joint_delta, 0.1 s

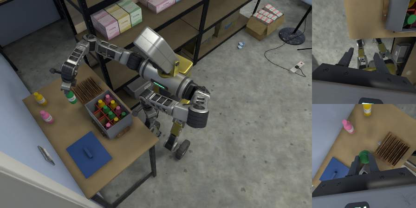R joints 134 74 -114 105 -97 103 -98, 420 -445 257, 20 -32 -93, -84 -55 0, 25. L joints 131 19 -106 127 -57 69 -114, 260 30 190, 0 0 -100, -48 -87 0, 60. Torso joints 415. Base. Camera 714 424 1295, -42 -32 -85, -58 82 -2

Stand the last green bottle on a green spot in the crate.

R509480535566548522531495 L500500500501500500501500 B500500500
